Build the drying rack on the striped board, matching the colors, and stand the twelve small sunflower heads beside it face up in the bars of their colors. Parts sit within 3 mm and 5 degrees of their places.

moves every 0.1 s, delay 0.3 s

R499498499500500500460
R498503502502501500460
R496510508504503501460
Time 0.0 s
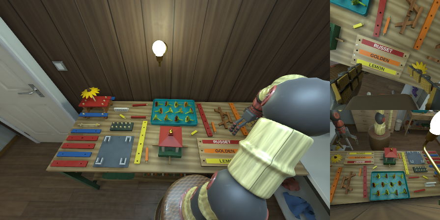C549 R617670359500600500593501536132e560545289

R492520517508506503500
R490528526512508504460
R488535530514510504460
R486537533516511503460
R485537533517511502460
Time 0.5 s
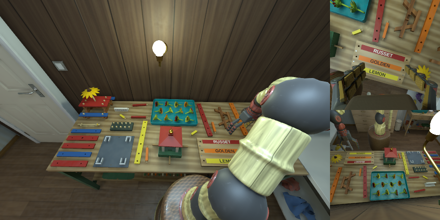C549 R613680368496599513596501526106e563548293

R486536533517511502460
R487537532516510501461
R489537532515510501500
R491533527512508500500
R494526520509505500500
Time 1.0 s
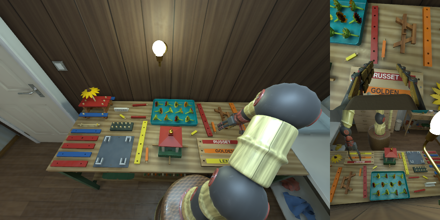C549 R607699385497593538600500508064e567558301

R496519514506503500500
R499513509
R499507505
R499503502
R499500500
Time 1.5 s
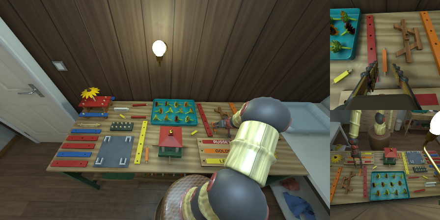C549 R604714395500587549600500499044e567572305

hold
hold
hold
hold
hold
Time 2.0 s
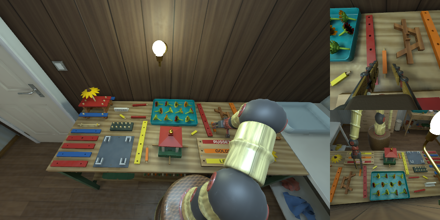C549 R604715396500587550600500499044e567574306

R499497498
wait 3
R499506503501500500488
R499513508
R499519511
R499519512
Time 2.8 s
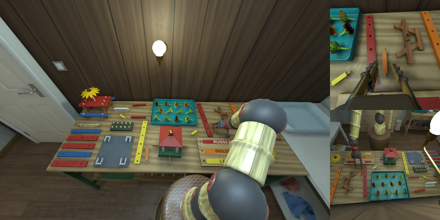C549 R604715396500587550600500499044e567574306

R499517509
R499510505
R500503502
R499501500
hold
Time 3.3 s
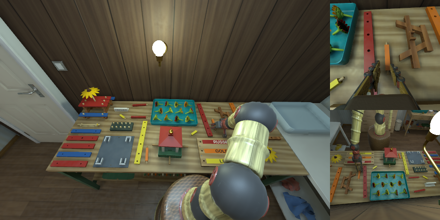C549 R603725402500587550600500499032e569583311

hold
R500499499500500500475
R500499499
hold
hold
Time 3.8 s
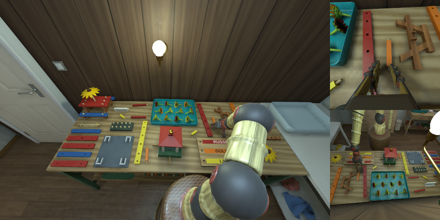C549 R603726403500586550600500499032e569584312

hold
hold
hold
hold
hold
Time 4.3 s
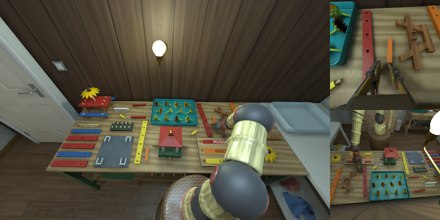C549 R603726403500586550600500499019e569584312

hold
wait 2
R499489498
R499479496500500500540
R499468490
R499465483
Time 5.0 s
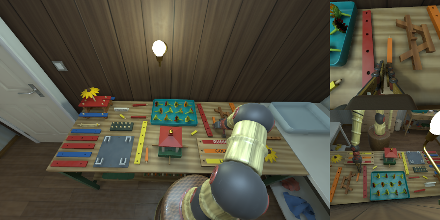C549 R603726403500587550600500499004e569583311

R499472481
R499487482
R499500491
R500506500
R500507502
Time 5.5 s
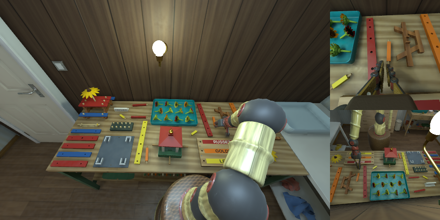C549 R603712396500586550600500499018e566572304

hold
R499498499
hold
hold
hold
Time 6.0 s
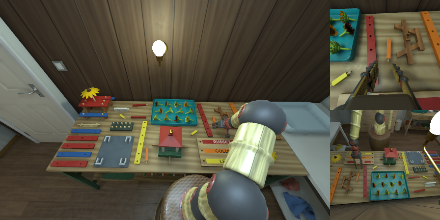C549 R603714396500587550600500499044e566574304

R502495505500502499500
R504492513500503499500
R506491521500504500500
R509492526500505500500
R508497525500504500500
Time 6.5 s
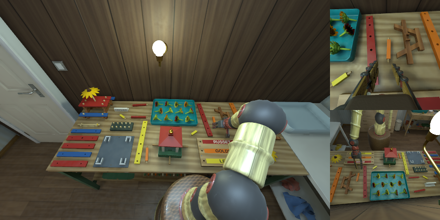C549 R604713398502586550600499497044e566573307

R505503519501502500500
R502505511501501500500
R501503505
R500501502
R499501500
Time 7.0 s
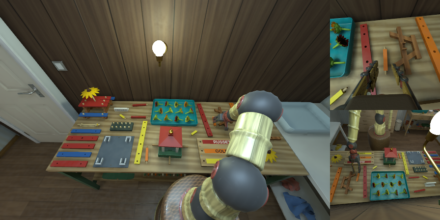C549 R607713410504587550600500491044e569574315

hold
R500499499
R500498499
hold
R500499499500500500488
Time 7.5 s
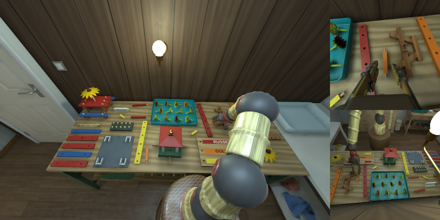C549 R608715411505587550600500491044e570576316

R500506503
R501514508
R501520511
R501520512
R500516509
R500510506
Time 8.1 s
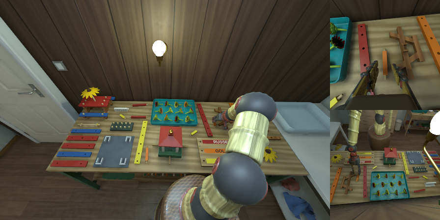C549 R608719414504587549600500491044e571581320

R500504502
R500500500
R499499499
hold
hold
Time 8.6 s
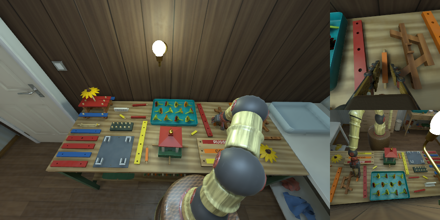C549 R608726418504587550600500491032e572586323

R500498499500500500475
hold
hold
hold
hold
hold
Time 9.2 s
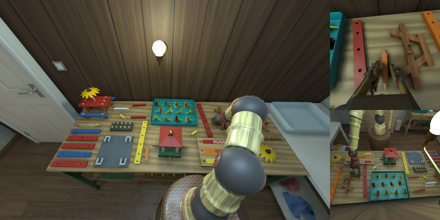C549 R608727418504587550600500491032e572586323

hold
R499499499
hold
hold
hold
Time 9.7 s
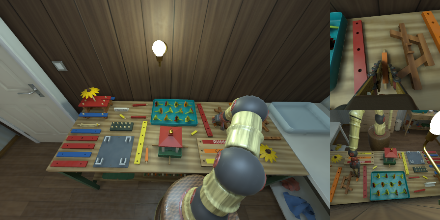C549 R609727418504587550600500491017e572586323

hold
R499489498500501500500
R498480496499502500500
R496472492496504500500
R494471486492507501500
R492473484490509502500
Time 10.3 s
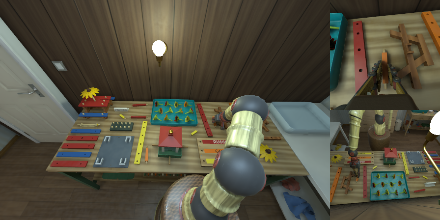C549 R608723418505587549599500490017e571583323

R490480482489510503500
R490485480488511503500
R491486478487513504500
R490486476487513504500
R490487476487513505500
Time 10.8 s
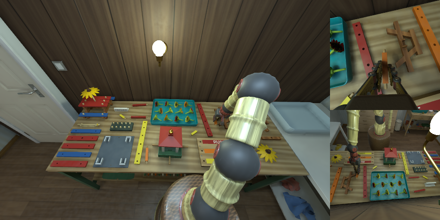C549 R604711410509594532597500474017e569564327

R490487477487513506500
R490488478487513506500
R489489478487514507500
R488490478488514508500
R488490478489513508500
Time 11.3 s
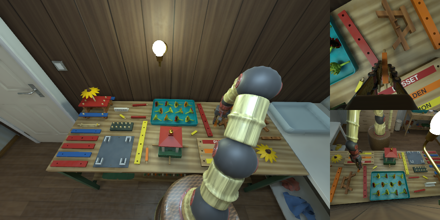C549 R599704397503600506586500449017e567559325

R488492477489513509500
R489492477489513509500
R489493478490513510500
R489493478490513511500
R488495478491513511500
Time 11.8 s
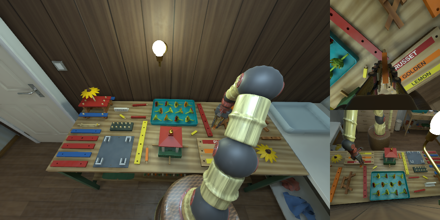C549 R593701387489599488573500432017e568559325

R488496478492513511500
R488496478492513511500
R488496478492512512500
R488497478493512513500
R489499479494513513500
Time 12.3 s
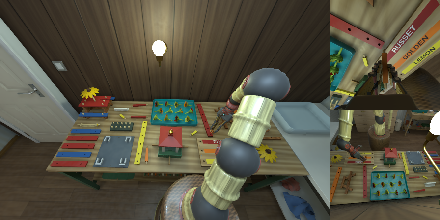C549 R587699376466592478554500416017e574561324

R489499479495513512500
R488500479495513513500
R488501479495513513500
R488502479496512513500
R488502479497512513500
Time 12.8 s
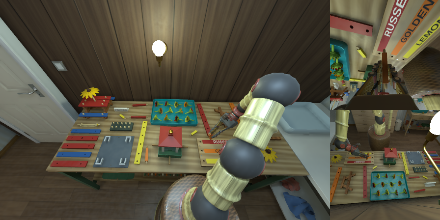C549 R581698365441578480533500406017e582564322

R488503479498513513500
R489504480499512513500
R491506482499511512500
R492510485499509510500
R494512489500507507500
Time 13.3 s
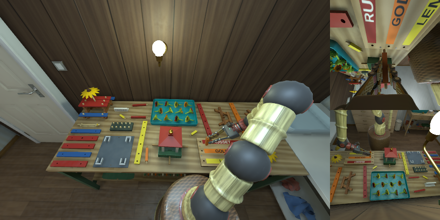C549 R574701354419558494508500400017e592569319

R495512493500504504500
R497510496
R499506498500500500500
R500502498
hold
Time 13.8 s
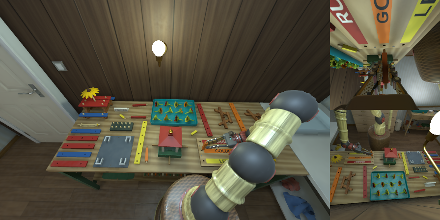C549 R572707350414550501499500400017e600577319

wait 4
R499499499
hold
hold
hold
R499500499
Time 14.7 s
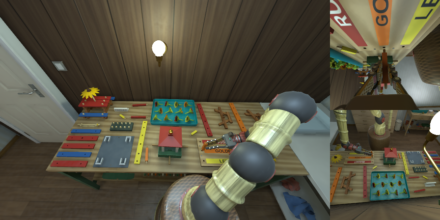C549 R572708350414550501499500400017e600577319

R499501500
R499502500500500501500
R499502500
R499502499499500500500
R499502499
R499503499
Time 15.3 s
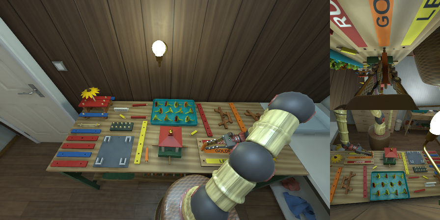C549 R572710350413550500499500400017e601579320

R500503499
R500504498
R499504498
R499503499
R500503499
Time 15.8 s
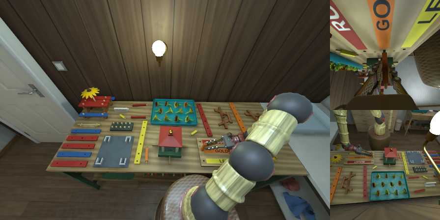C549 R572713350413550500499499400017e602581321

R500503499
R499503499
hold
hold
R499498499500500500500
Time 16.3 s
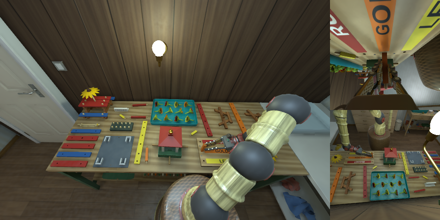C549 R572714350413549500499499400017e603583322

hold
hold
hold
R499499499500500500515
hold
hold
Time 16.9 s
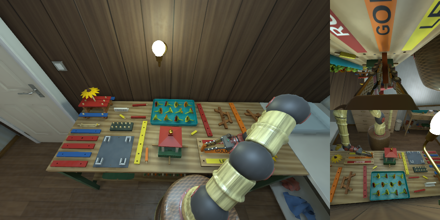C549 R572714350413550500499499400017e602583322

hold
R500498499
hold
R501497498
R506493498
R513486499501500499512
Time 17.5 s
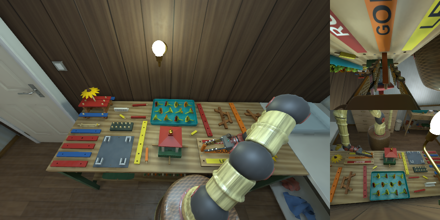C549 R572714350413549500499499400032e603583322

R520472499501497498500
R522459498500494496500
R514450498500490493500
R504447498501486491500
R495449500501484491500
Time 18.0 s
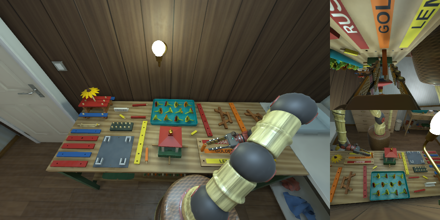C549 R581701350416553496505499400038e600575317

R491454502501483491500
R487460504502483490500
R483465505503484491500
R479471507504484491500
R476476509504484491500
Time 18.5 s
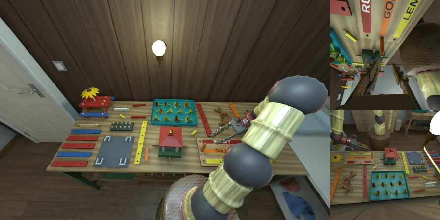C549 R578679351430567476531499405044e581556312

R472481511504484492500
R469485512505484492500
R466489513506484492500
R463493515507484493500
R460498516507484493500
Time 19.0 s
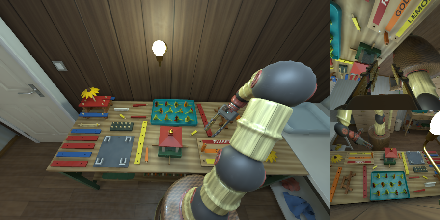C549 R565668357451580464558498418044e562546308

R457502518508484493500
R454506519508484494500
R452508520508484495500
R451510521509485495500
R451511521510485496500
